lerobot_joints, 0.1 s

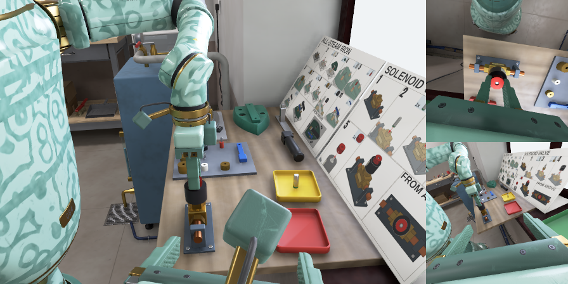R joints 17 55 2 112 -87 87 -82, 434 -249 236, 17 92 -36, 98 -20 -4, 110. L joints 103 26 -106 120 112 -89 118, 377 71 121, -1 -1 -100, 4 100 -1, 25. Torso joints 296. Camera 421 -467 465, -1 90 -45, 100 -1 -5
{"right_j1.pos": 17.2, "right_j2.pos": 55.4, "right_j3.pos": 1.7, "right_j4.pos": 111.6, "right_j5.pos": -86.6, "right_j6.pos": 87.4, "right_j7.pos": -81.8, "right_grip.pos": 100, "left_j1.pos": 102.9, "left_j2.pos": 25.9, "left_j3.pos": -106.4, "left_j4.pos": 119.9, "left_j5.pos": 112.4, "left_j6.pos": -89.4, "left_j7.pos": 117.8, "left_grip.pos": 23, "t1.pos": 296.2}

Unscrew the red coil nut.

{"right_j1.pos": 17.3, "right_j2.pos": 55.3, "right_j3.pos": 1.5, "right_j4.pos": 111.4, "right_j5.pos": -86.7, "right_j6.pos": 87.4, "right_j7.pos": -81.9, "right_grip.pos": 100, "left_j1.pos": 104.3, "left_j2.pos": 25.2, "left_j3.pos": -108.1, "left_j4.pos": 119.3, "left_j5.pos": 112.8, "left_j6.pos": -87.9, "left_j7.pos": 136.9, "left_grip.pos": 0, "t1.pos": 297.1}
